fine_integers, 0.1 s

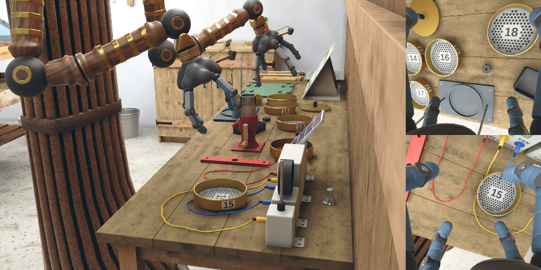R 501 -60 219, 33 16 -93, -13 -97 -21, 129, tips 0 -78 179, 70 0 179, 0 70 179, -70 0 179. L 415 673 238, 27 34 -90, 81 -58 2, 195, tips 0 110 179, 110 0 179, 0 -110 179, -110 0 179. Camera 1098 -1181 555, -48 83 -29, 87 49 -4
50135,-5985,21942,-29011,2394,-4750,12889,0,-7846,17928,7001,2,17921,2,7002,17921,-6996,3,17923,41510,67263,23788,-25703,-13323,-6018,19540,0,10977,17882,10983,0,17879,-1,-10984,17878,-10984,-2,17878

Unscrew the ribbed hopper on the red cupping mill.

49502,-1991,22991,-28662,2291,-4896,11045,0,-6946,17928,5801,2,17922,2,5802,17921,-5796,3,17923,41540,67266,23777,-25707,-13333,-5986,19540,0,10979,17881,10987,0,17877,-1,-10987,17877,-10986,-2,17877
